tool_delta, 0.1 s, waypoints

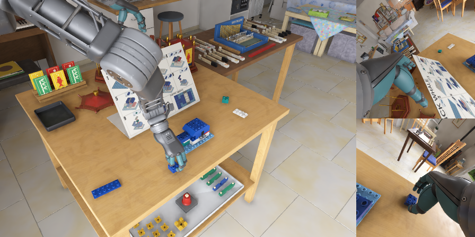R -11 708 635, 0 100 0, 63 0 -78, 45, tips 15 18 125, 24 78 125, 6 78 125, -10 40 66. L -181 368 1000, 0 100 0, -76 0 -65, 96, tips 15 12 123, 21 -106 124, 4 -106 125, -13 -107 122. Base. Camera 747, 0 62 78, 100 0 0

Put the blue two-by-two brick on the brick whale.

R499499514500500500491t500508499i500496499m500496499r500500499 L500500501 B500500500
